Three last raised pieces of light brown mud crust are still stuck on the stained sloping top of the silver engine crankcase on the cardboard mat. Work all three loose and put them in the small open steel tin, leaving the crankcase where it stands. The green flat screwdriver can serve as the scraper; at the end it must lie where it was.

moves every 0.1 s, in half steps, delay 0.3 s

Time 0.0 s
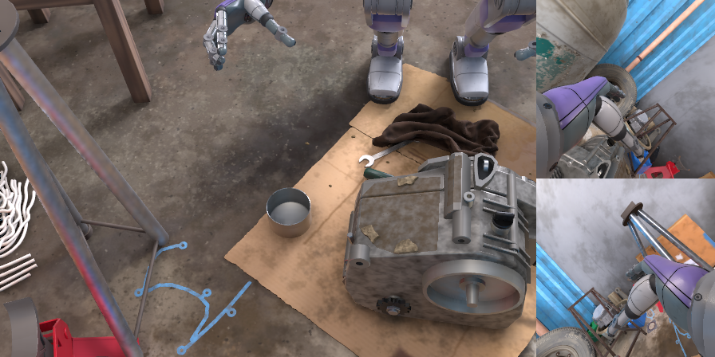C554 R478664435539508408412474460096t515488623i521606624m504606625r487607622e493620541 L586661408424509436436511576096t515512623i521394624m504394625r487393622e633631518

hold
R500506500 L500506500
R500520500e489512496 L500520500e508514493
R500534500e482522492 L500532500e513528489
R501538498e482528492 L500538500e515532490
R500528500e487520495 L500528500e511524492
R500516500e489510496 L500518500e508512493
L500506500
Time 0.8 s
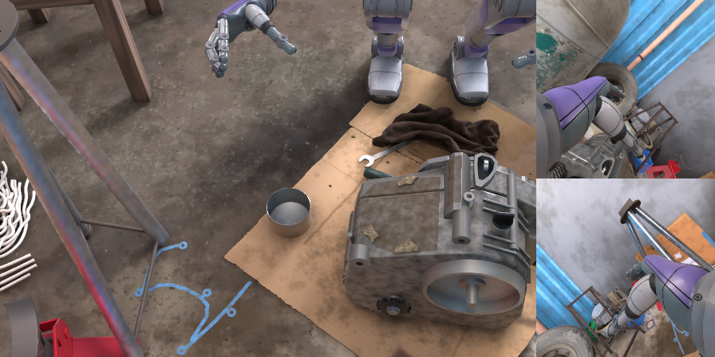C554 R478669435539508408412474460096t515488623i521606624m504606625r487607622e491623540 L586666408424509435436511576096t515512623i521394624m504394625r487393622e634633517

hold
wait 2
Rm500499500
Ri498500500m500485500r500492501
Ri496500500m500453485r500462496
Ri495500500m501445465r502437471
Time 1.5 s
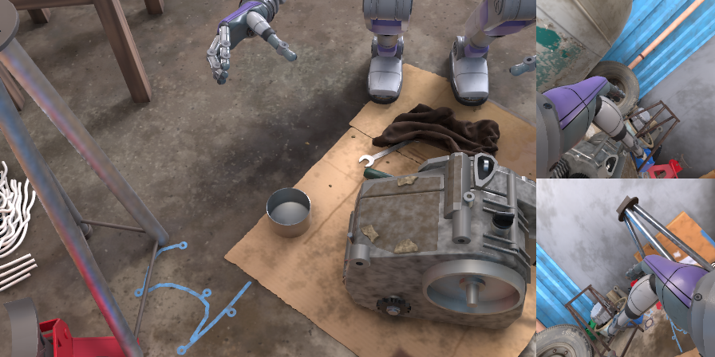C554 R478672435539508408412474460096t515488623i521606624m504606625r487607622e489625538 L586669408424509436436511576096t515512623i521394624m504394625r487393622e636636516

Rm502458453r502446450
Ri498500500m502482464r503472454
Rr501495473
hold
Rr500501495
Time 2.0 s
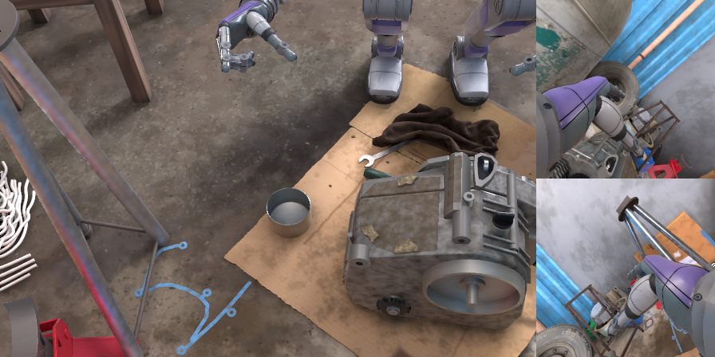C554 R478672435539508408412474460074t515488623i516605624m505549592r489544595e489625538 L586669408424509436436511576096t515512623i521394624m504394625r487393622e636636516

R506502497502498501500t500505501i500495501
R517504486507494504500t500511501i500489501
R532508472511488509500t500512501i500489501
R542512462518482512500t500511499i499488496
R547514457522478514500t500510494i500487488
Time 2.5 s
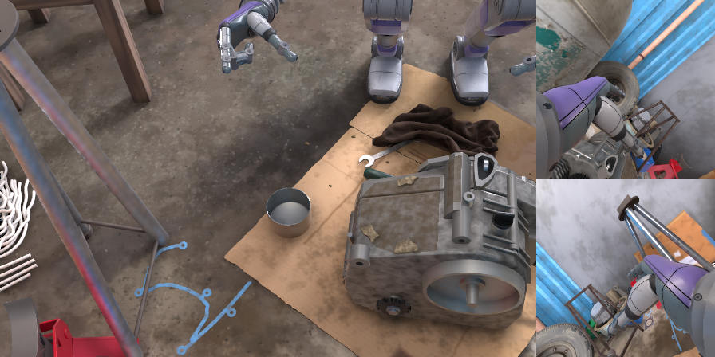C554 R479672434540509409413474459067t515491624i516602625m506543575r490540566e489625538 L586669408424509436436511576096t515512623i521394624m504394625r487393622e636636516

R544514458522476517500t500512486i501486483
R543514460524476518500t500511484i501489487
R541514463525476516500t501510488i501490494
R540514465525476516500t501512494i501491499
R537514466525476516500t501510498i501495500
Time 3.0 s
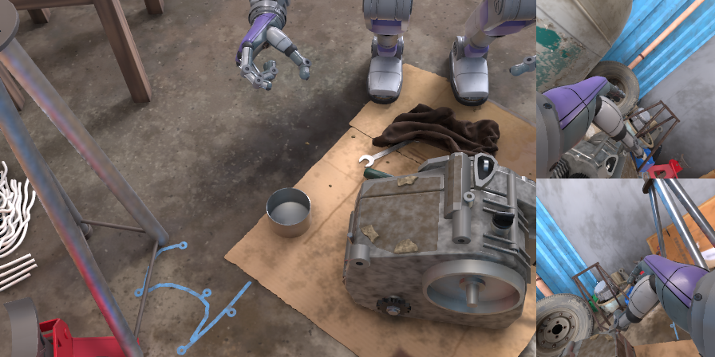C554 R491676425552529420425472441035t516511615i516579611m506543575r490540566e485626536 L586669408424509436436511576096t515512623i521394624m504394625r487393622e636636516

R537514466522476517500t500502499i500498499
R537514466522474517500t500505498i501494497m500500497r500500498
R536516468525476516500t500499500i500499500m500500499r500501500
R536518468525476516500t501502501i500500501r500500501
R539520467524476518500t500503500i500497500r500500501
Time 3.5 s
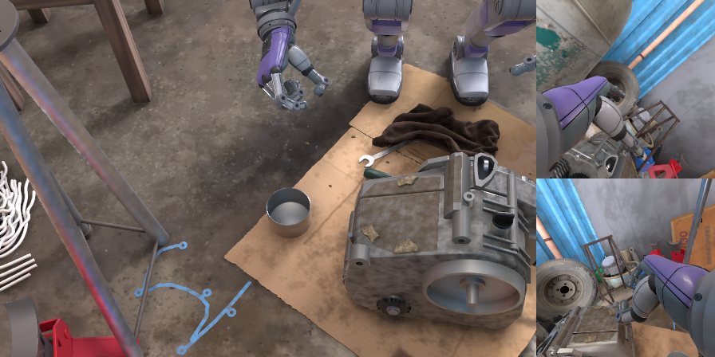C554 R501681417561553441443477421018t517523606i517569607m506543575r490540566e478627530 L586669408424509436436511576096t515512623i521394624m504394625r487393622e636636516

R537522466522476517500t501510497i502490496m500500497r500500497
R539526467525476516500t500501500i500501500m500500501r500500499
R539530467525476516500t500497501r500500501
R541536468522476517500
R545544468522476517500
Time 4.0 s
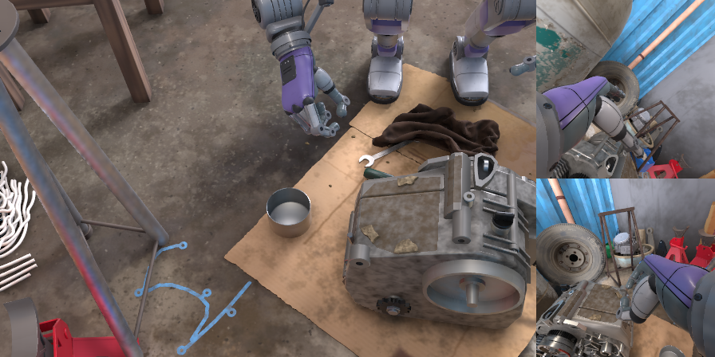C554 R512687409562572468465488407007t517530605i518561605m506543572r490540564e470631517 L586669408424509435436511576096t515512623i521394624m504394625r487393622e636636516

R541548472520480513500
R530542483512490507500
R518530492505496503500
R508514498
hold
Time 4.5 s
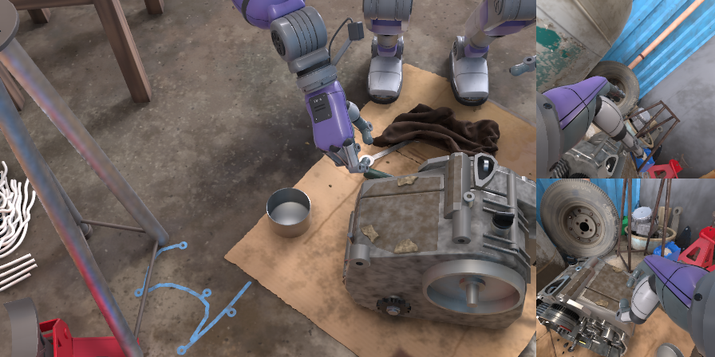C554 R522698403555584494484503401015t517526607i517568607m506543574r490540566e467637496 L586669408424509435436511576096t515512623i521394624m504394625r487393622e636636516

R500500500
hold
R505504498
R515510497
R529518493
R542530491
R549538491
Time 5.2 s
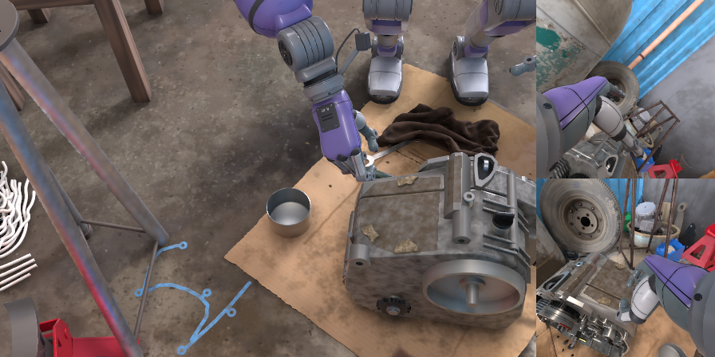C554 R524701402554584495484504401015t517526607i517568607m506543574r490540566e470639494 L586669408424509436436511576096t515512623i521394624m504394625r487393622e636636516

R546544491
R536542493
R524534495
R512520500
R504510500
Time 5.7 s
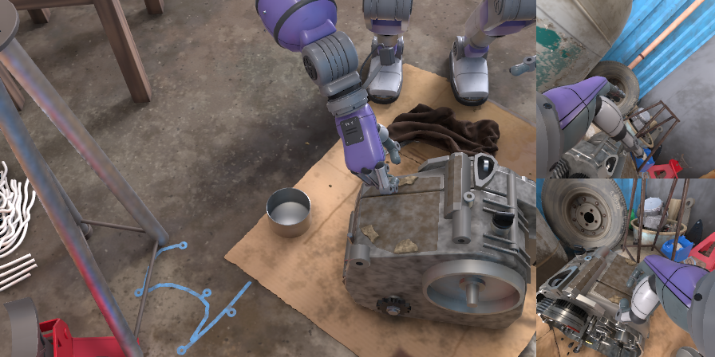C554 R534709400554584495485504401015t517526607i517568607m506543574r490540566e480646491 L586669408424509436436511576096t515512623i521394624m504394625r487393622e636636516

R502502501
hold
hold
R500502500500502500500
R502506501
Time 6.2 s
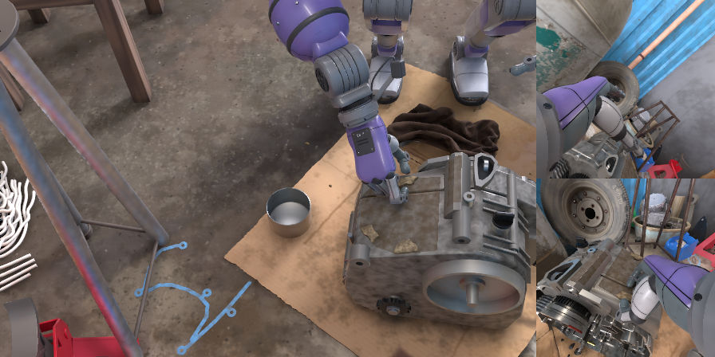C554 R537714400554584495485504401015t517526607i517568607m506543574r490540566e484648490 L586669408424509436436511576096t515512623i521394624m504394625r487393622e636636516

R503510502498502499500
R503510502
R503510502
R499500502
Ri499501502
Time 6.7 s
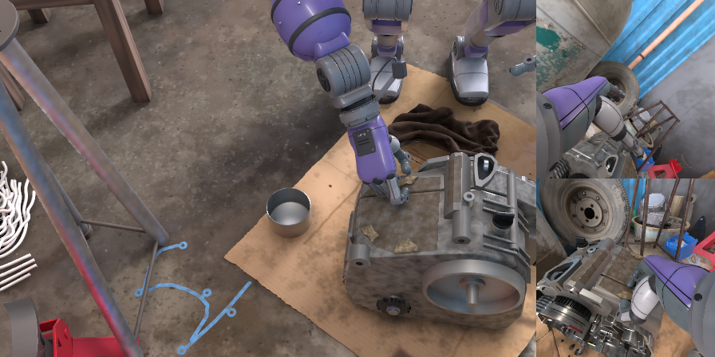C554 R538715400554584494483504401015t517526607i517568607m506543574r490540566e485649490 L586669408424509436436511576096t515512623i521394624m504394625r487393622e636636516

hold
R500500500
hold
hold
R501500503502500501500t501505500i501495500
R502500508
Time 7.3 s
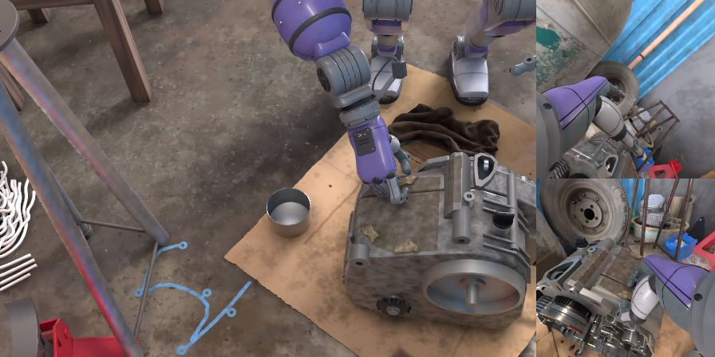C554 R538715400554584494483503401015t517526607i517568608m506543574r490540566e485649491 L586669408424509436436511576096t515512623i521394624m504394625r487393622e636636516

Ri500495500
R500502500497502501500t500502500i501495500
R500502496495502502500i500495500
R498502495495502502500t500502500i501495500
R499500493495502502500t500503500i501495500
R499500493t500504500i501495500
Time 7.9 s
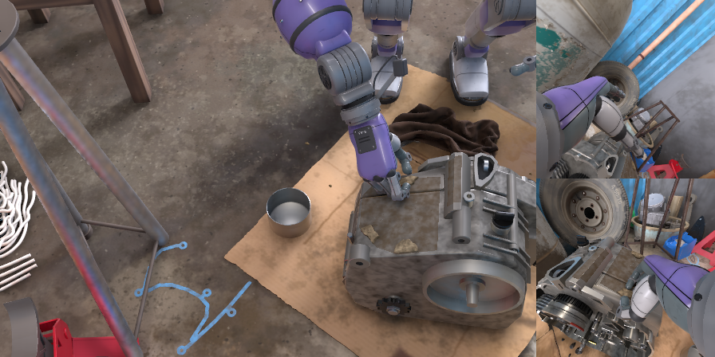C554 R538715401554584493483503402007t518530607i518562608m506543574r490540566e486649492 L586669408424509436436511576096t515512623i521394624m504394625r487393622e636636516

R500502491t500499500i500495500
R499502490t500501499i500499499
R499504490t500505498i500498498m500500498r500500498
Rt501508497i501497497m500500497r500500497
Rt500508497i501495497m500500497
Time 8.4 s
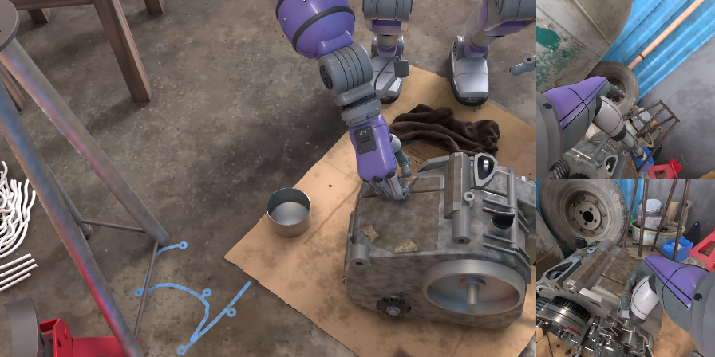C554 R538715399553584490481500402004t518531607i519555608m506543574r490540566e488649493 L586669408424509436436511576096t515512623i521394624m504394625r487393622e636636516

Rt500506497m500500497r500500497
Rm500500497r500500497
R500496500m500500497
R500484500m500500497r500500497
R494472503
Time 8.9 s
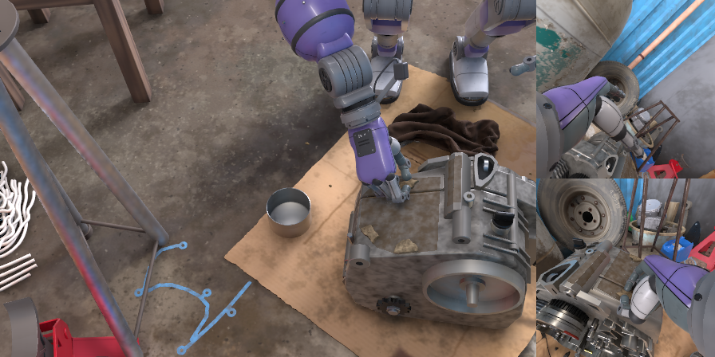C554 R537715398553584490481500402003t518533607i519557608m506543570r490540562e488649492 L586669408424509436436511576096t515512623i521394624m504394625r487393622e636636516

R483462509i501493496m500500497r500501497
R466468515502500501500
R447484525503502504500m500500497r500501498
R430506534507506508500
R421526538508508514500
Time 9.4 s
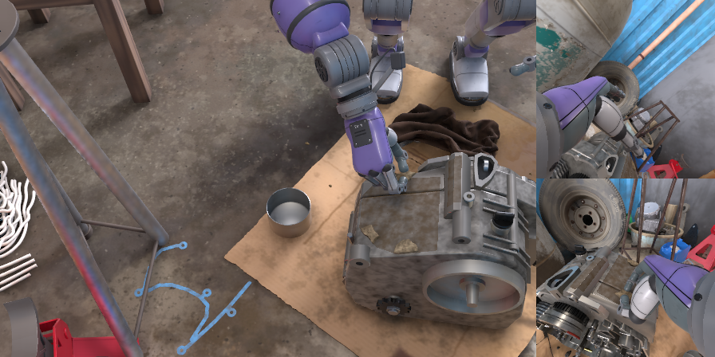C554 R536710399553584490481500402002t518533607i519557608m506543567r490541559e485648494 L586669408424509436436511576096t515512623i521394624m504394625r487393622e636636516

R416542540509508517500m500501499r500501499
R415552542511510518500
R419556537513510519500
R421564538513510521500
R425570536513510521500
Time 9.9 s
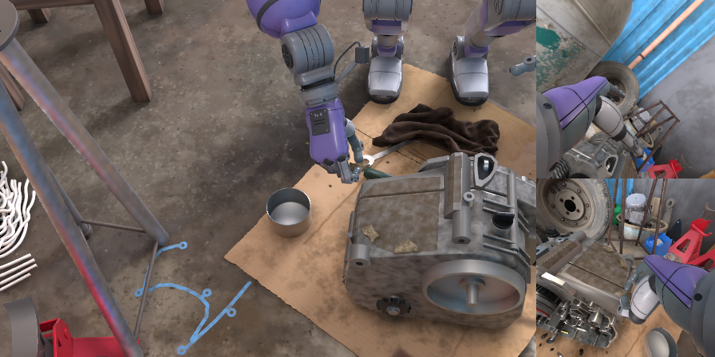C554 R515714408543590492476503403003t518533607i518557608m506544563r490542556e477643501 L586669408424509436436511576096t515512623i521394624m504394625r487393622e636636516

R433574534512512520500
R438580529510510519500
R443588528511510518500
R453590522508508514500
R467590518506506510500
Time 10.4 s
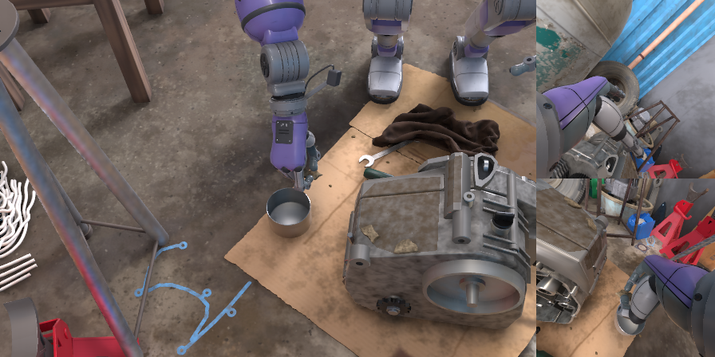C554 R496732418527596499465509407003t518533607i518557608m506544563r490543556e479643503 L586669408424509436436511576096t515512623i521394624m504394625r487393622e636636516

R477582512504504509500
R488564505
R496540503
hold
R500504500500500500500
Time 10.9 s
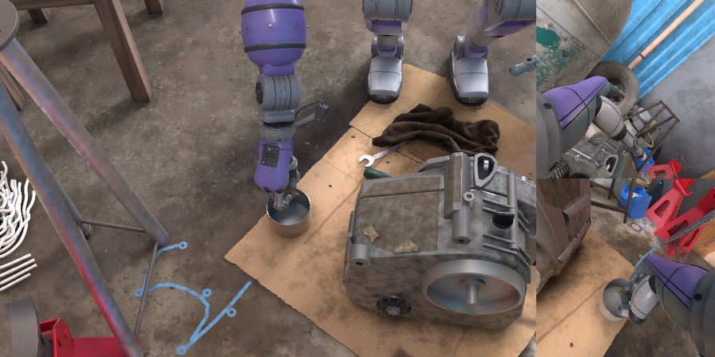C554 R485754422517598504460510409003t518533607i518557608m506544563r490543556e487649495 L586669408424509436436511576096t515512623i521394624m504394625r487393622e636636516

Rt499505497r500501500
hold
hold
R497506501
R494512499
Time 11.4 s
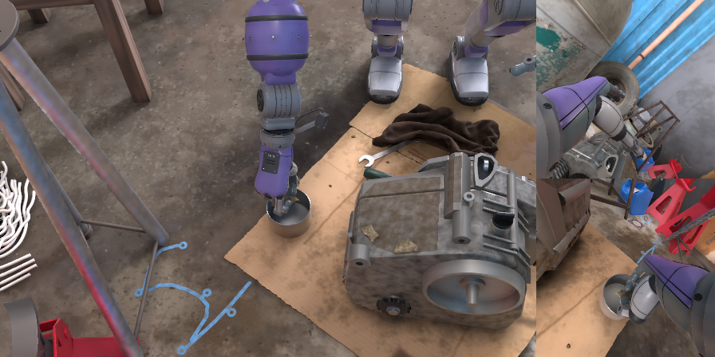C554 R485758422517598504460510409003t518533607i518557608m506544563r490543556e490650490 L586669408424509436436511576096t515512623i521394624m504394625r487393622e636636516

R495512497
R497510498t499504498i501494497
R498508499t500501499i501498499
R499506502t500499500i500501500
hold
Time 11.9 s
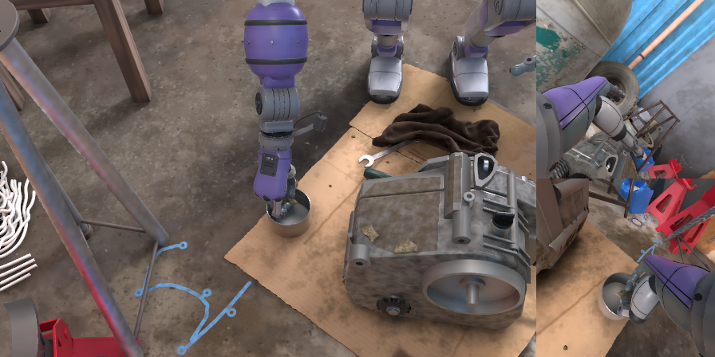C554 R484760422517598503459510409003t518533607i518557608m506544563r490543556e490651488 L586669408424509436436511576096t515512623i521394624m504394625r487393622e636636516

Rt500497501i499502500
Rt500494501i499507500m500499503r500499503
Rt500496499i499507499m500500506r500498506
Rm500500506r500497507
Rt500501499m500500506r500498506
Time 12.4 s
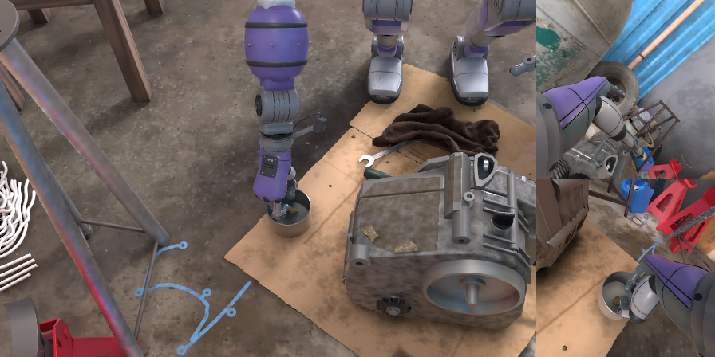C554 R484761422517598504459510409006t518531607i518559608m506544563r490543556e491651486 L586669408424509436436511576096t515512623i521394624m504394625r487393622e636636516

R501496498i500501500m500500505r500499504
R501480498m500500504
R503458495
R509432489498498499500r500500501
R520414477496496495500t499496500i499503500m500500501e458476550
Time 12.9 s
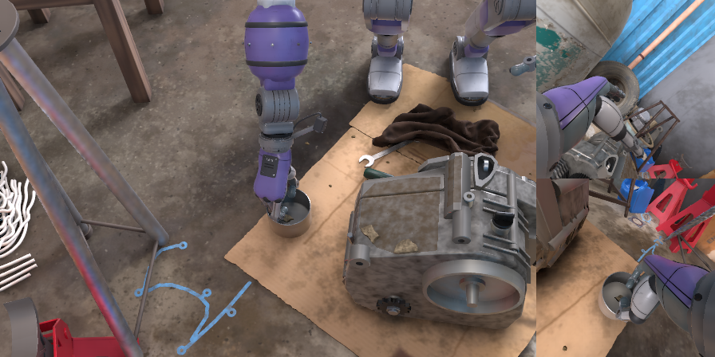C554 R484760422517598504459510409011t518528607i517566608m506544572r490540565e490651486 L586669408424509436436511576096t515512623i521394624m504394625r487393622e636636516

R528408466493494492500t499494500i499506500e454474534
R539406455492494486500e456474517
R544414449489492482500e462480502
R549418441487490481500e466484488
R553428438486490483500e473490475
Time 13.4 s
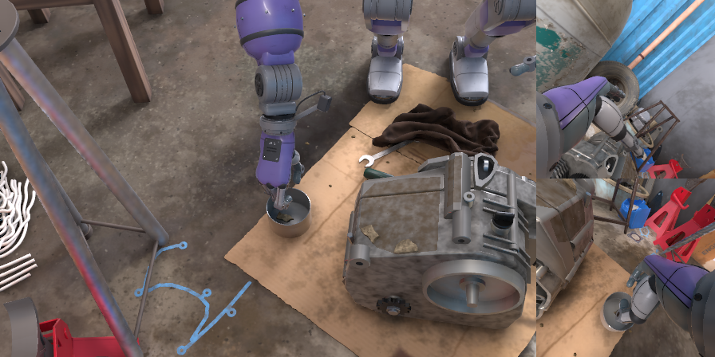C554 R489740416520598501462508408018t517524606i517570608m506544574r490540566e483646498 L586669408424509436436511576096t515512623i521394624m504394625r487393622e636637516

R557428431487490481500e479494468
R560438430487490481500e487500458
R562444427487490481500
R565448424487490481500
R565456424488492484500
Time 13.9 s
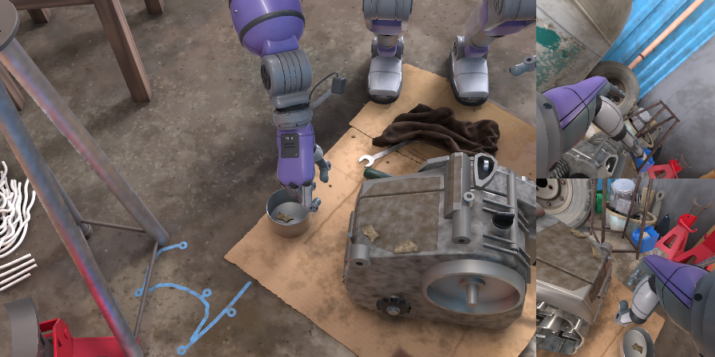C554 R503720401535593493471504404020t517523607i517572608m506544574r490540566e476643494 L586669408424509436436511576096t515512623i521394624m504394625r487393622e636636516

R568466424490492485500
R571476423490492485500
R566492431491494491500
R558508445496498495500
R543520464
